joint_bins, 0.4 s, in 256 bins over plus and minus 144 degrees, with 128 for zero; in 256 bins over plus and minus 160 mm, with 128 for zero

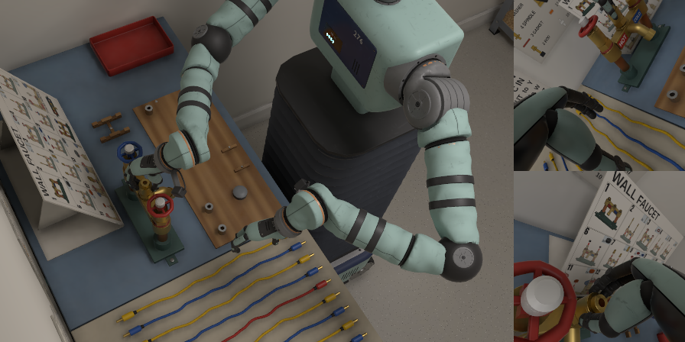R joints 69 3 -50 58 61 -126 139, 564 9 166, 0 1 -100, 74 -67 -1, 24, tips 13 21 104, 20 56 105, 5 57 105. L joints 26 67 -36 127 65 -74 61, 412 239 153, 0 0 -100, -94 33 0, 71, tips 13 2 105, 20 -81 105, 5 -81 105. Torso joints 344. Base. Camera 813 695 1458, -32 -40 -86, -86 50 9

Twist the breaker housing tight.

125 135 124 140 126 139 110 96 128 124 129 128 131 128 128 132 128 128 128 128 128 128 128 128 225 128 128 128 128 128 128 128 128 128 128 128 128 128
